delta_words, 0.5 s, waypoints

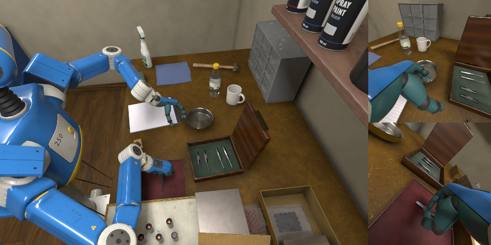R -134 868 428, 1 100 0, 100 -1 -3, 1, tips 18 32 106, 19 53 108, 7 44 66. L -71 752 656, 34 78 -52, -64 -21 -74, 70, tips 15 -4 125, 21 -89 125, 4 -89 125. Base. Camera 892, -4 76 65, 100 6 0

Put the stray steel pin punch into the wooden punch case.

R right 6 up 19 away 3 tipaway 0 close 1t500502499i501496497m500500498 L right 0 close 1t500500500i500500500m500500500 B500500500
